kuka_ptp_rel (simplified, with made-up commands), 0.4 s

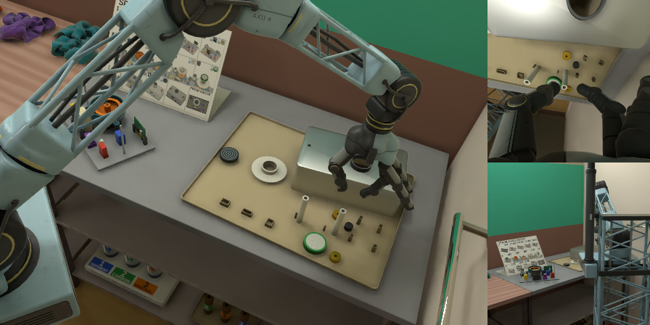R joints -10 48 -19 78 10 61 32, 828 -55 1003, -10 -9 -99, 75 -66 -1, 30, tips 0 -28 176, 30 124 157, 0 26 178, -30 125 157. Torso joints 552. Base. Camera 196 -561 1823, 37 59 -72, 89 -44 9

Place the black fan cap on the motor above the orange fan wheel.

PTP_REL {A1 0.81, A2 6.00, A3 -0.41, A4 -1.72, A5 1.93, A6 -3.98, A7 0.41}
GRIP(30.5)
